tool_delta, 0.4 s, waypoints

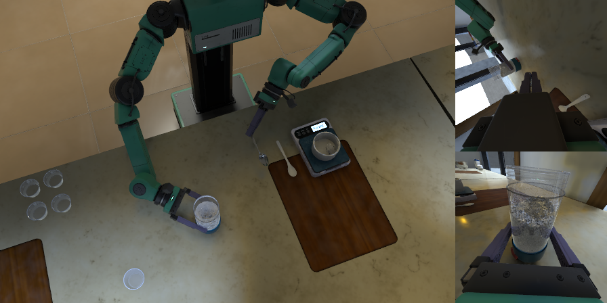R -61 1303 376, 90 24 -37, -38 0 -92, 74. L 72 1267 654, -46 56 -68, 44 82 37, 2. Camera 1363, 0 91 42, 100 0 0

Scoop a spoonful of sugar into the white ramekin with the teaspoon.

R500500499500500500494 L529492535476504524498
